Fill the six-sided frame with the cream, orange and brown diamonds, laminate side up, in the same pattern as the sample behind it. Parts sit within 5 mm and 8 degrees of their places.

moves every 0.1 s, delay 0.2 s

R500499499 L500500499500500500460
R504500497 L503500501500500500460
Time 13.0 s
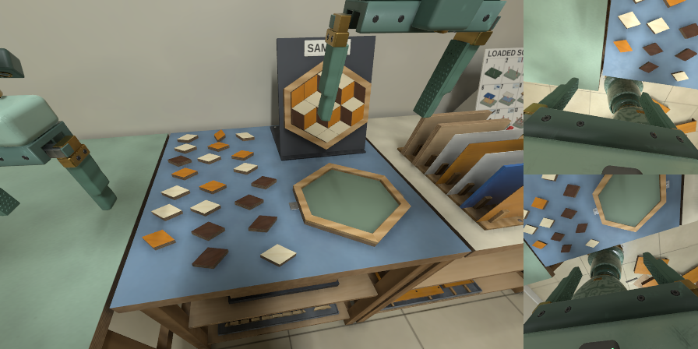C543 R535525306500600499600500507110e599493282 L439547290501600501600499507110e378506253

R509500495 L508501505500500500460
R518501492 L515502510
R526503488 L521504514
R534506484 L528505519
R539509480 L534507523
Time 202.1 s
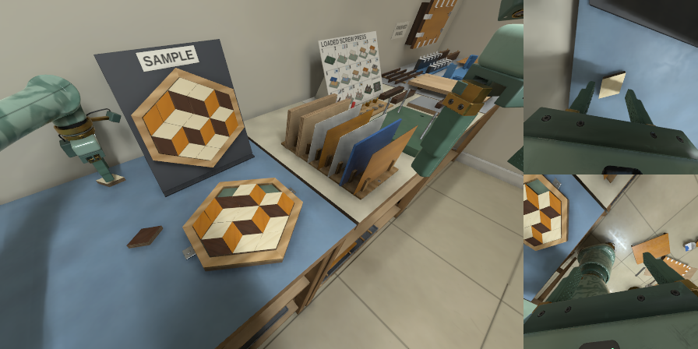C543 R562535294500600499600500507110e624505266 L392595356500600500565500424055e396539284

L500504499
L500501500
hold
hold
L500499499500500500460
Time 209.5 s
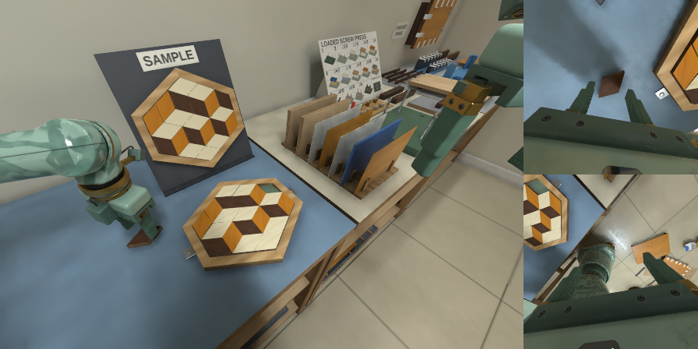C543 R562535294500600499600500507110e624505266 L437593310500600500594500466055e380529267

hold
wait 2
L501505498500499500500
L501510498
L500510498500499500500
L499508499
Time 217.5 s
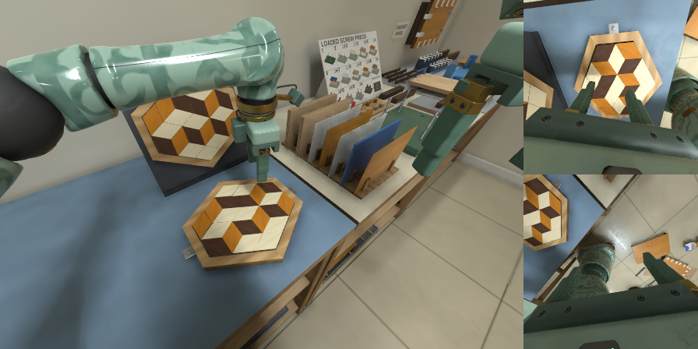C543 R562535294500600499600500507110e624505266 L498568328500600501539501408055e433517296

L483500475499486500500
L488500482499490500500
L492500488499494500500
L496500493499497500500
L498500497499498500500
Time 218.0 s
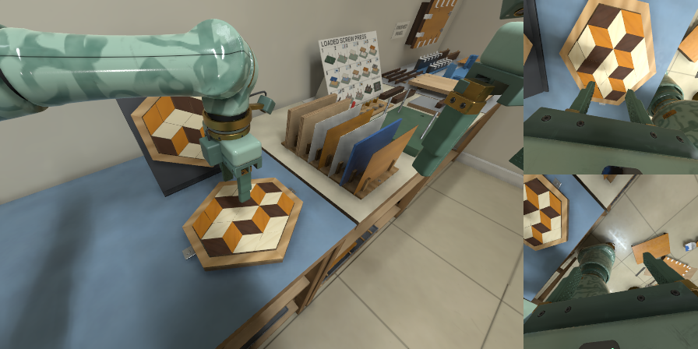C543 R562535294500600499600500507110e624505266 L490568317500600501557501418055e422513292

hold
hold
L500499499
hold
hold
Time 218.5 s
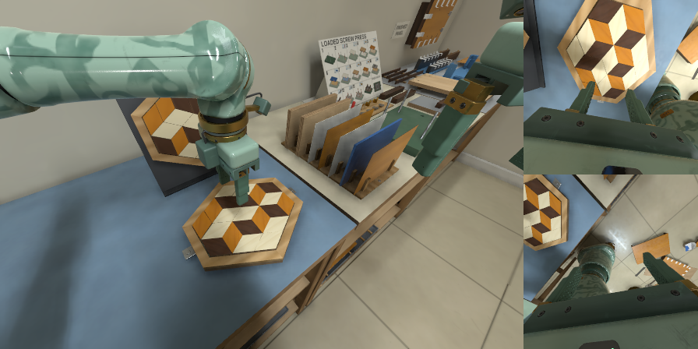C543 R562535294500600499600500507110e624505266 L489568316500600500560500420055e421512291

hold
hold
hold
hold
hold
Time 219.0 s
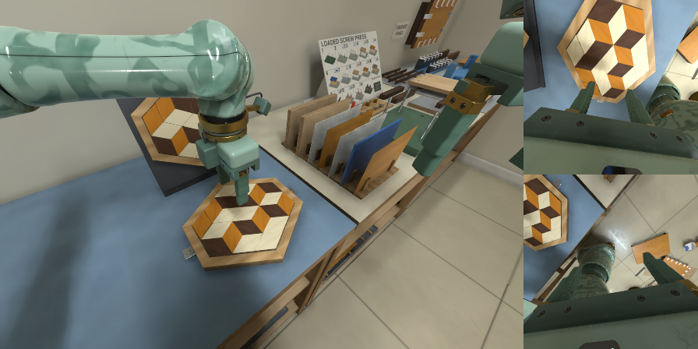C543 R562535294500600499600500507110e624505266 L489568316500600500560500420055e421512291

done
